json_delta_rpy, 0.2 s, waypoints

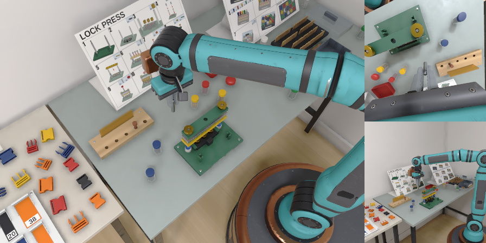R 598 49 179, 1 0 -100, 47 88 0, 10. Camera 304 525 949, 26 -47 -84, -88 -48 0

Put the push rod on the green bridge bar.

{"arm": {"position": {"x": -71.1, "y": -14.3, "z": 23.1}, "rotation": {"roll": -0.2, "pitch": 0.6, "yaw": 1.2}, "grip": 0.00}}
